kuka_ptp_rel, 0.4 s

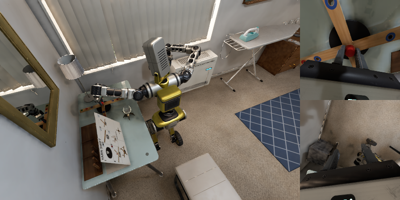R joints 115 54 -114 97 -76 84 -88, 459 -283 951, 0 0 -100, -79 -62 0, 64. L joints -36 117 -4 87 -60 52 48, 374 528 827, 0 0 -100, -80 60 0, 29. Torso joints 356. Base. Camera -714 399 1947, 61 -22 -76, -42 -90 -7

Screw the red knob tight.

L: PTP_REL {A1 0.44, A2 -4.83, A3 4.71, A4 0.09, A5 -6.51, A6 4.28, A7 -41.34}
L: GRIP(0.0)
